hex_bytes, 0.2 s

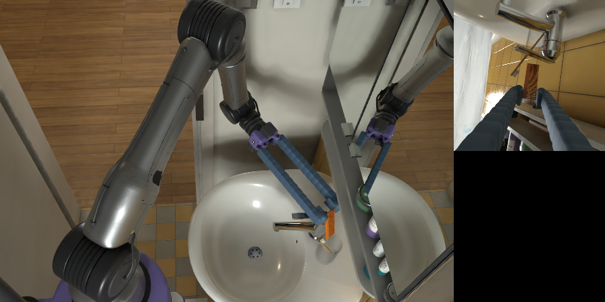R 317 1156 623, 62 20 -76, 77 5 64, 36. Camera 1383, 2 81 58, 100 -3 0

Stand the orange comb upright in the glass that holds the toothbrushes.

8778178618D58B3823DA5
